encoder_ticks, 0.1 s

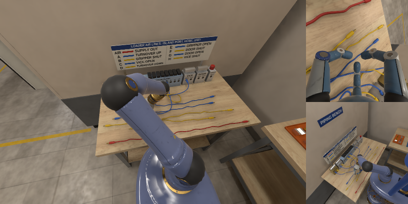R joints -53 44 -65 127 -101 -79 87, 412 147 79, -3 59 -81, 85 44 29, 24, tips 0 -20 133, 17 9 132, -17 10 133. Torso joints 542. Base. Head -12 52. Camera 14 136 710, 60 -13 -79, -21 -98 0
1443,2550,1306,3495,898,1147,3042,24,0,-20,133,17,9,132,-17,10,133,542,0,0,2048,1912,2639

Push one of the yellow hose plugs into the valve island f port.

1440,2571,1313,3485,871,1152,3003,23,0,-20,133,16,9,132,-17,10,133,542,0,0,2048,1912,2639
